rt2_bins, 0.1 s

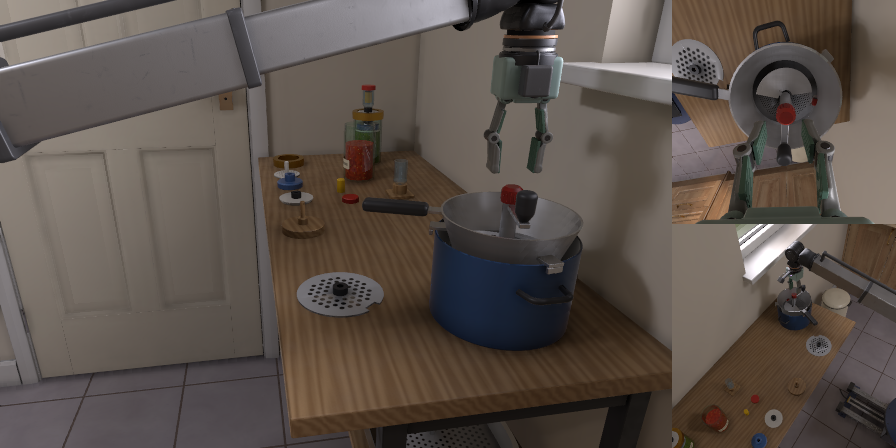R 957 38 238, 1 0 -100, 98 -18 1, 43. Base. Camera 607 -579 418, 16 91 -38, 99 -17 0

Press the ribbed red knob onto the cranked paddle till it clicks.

0 116 128 137 128 128 128 141 128 128 128
